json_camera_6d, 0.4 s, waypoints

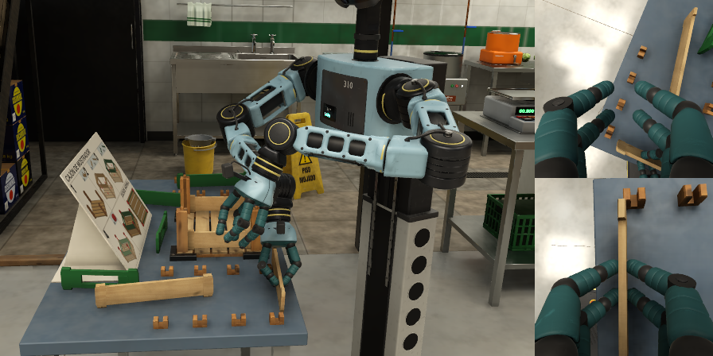R 27 234 1338, 2 98 -22, -100 1 -7, 4, tips 19 -11 130, 19 9 129, -19 10 129, -19 -10 130. L -69 114 1170, -46 89 4, -46 -28 84, 21, tips 19 19 131, 19 -18 131, -19 -18 131, -19 18 131. Base. Camera 665, 2 -95 -30
{"right": {"position": [0.027, 0.234, 1.338], "rotation": [0.063, -0.217, -0.974, -0.998, 0.005, -0.066], "gripper": 0.004, "thumb": [0.019, -0.011, 0.130], "index": [0.019, 0.009, 0.129], "middle": [-0.019, 0.010, 0.129], "ring": [-0.019, -0.010, 0.130]}, "left": {"position": [-0.069, 0.114, 1.170], "rotation": [-0.756, -0.369, -0.541, -0.464, -0.281, 0.840], "gripper": 0.021, "thumb": [0.019, 0.019, 0.131], "index": [0.019, -0.018, 0.131], "middle": [-0.019, -0.018, 0.131], "ring": [-0.019, 0.018, 0.131]}, "base": [0.000, 0.000, 0.000]}

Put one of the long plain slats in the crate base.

{"right": {"position": [0.027, 0.231, 1.337], "rotation": [0.063, -0.217, -0.974, -0.998, 0.005, -0.066], "gripper": 0.000, "thumb": [0.019, 0.016, 0.112], "index": [0.019, -0.029, 0.099], "middle": [-0.019, -0.029, 0.098], "ring": [-0.019, 0.029, 0.098]}, "left": {"position": [-0.069, 0.114, 1.170], "rotation": [-0.756, -0.369, -0.541, -0.464, -0.281, 0.840], "gripper": 0.021, "thumb": [0.019, 0.019, 0.131], "index": [0.019, -0.018, 0.130], "middle": [-0.019, -0.018, 0.131], "ring": [-0.019, 0.018, 0.130]}, "base": [0.000, 0.000, 0.000]}
